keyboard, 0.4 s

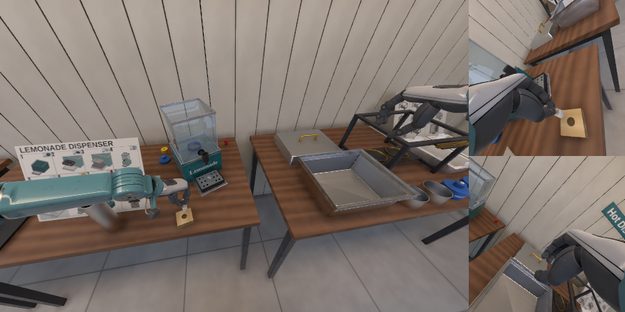R 393 200 354, -4 95 30, -14 -31 94, 28, tips 15 25 124, 21 68 125, 4 69 125. L -191 503 330, 0 100 1, -60 1 -80, 0, tips 16 -41 124, 21 -52 124, 4 -56 126. Base. Head 6 40. Camera 603, 0 65 76, 100 0 0

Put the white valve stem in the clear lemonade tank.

R> x1 L> d23 r61 w64 e2
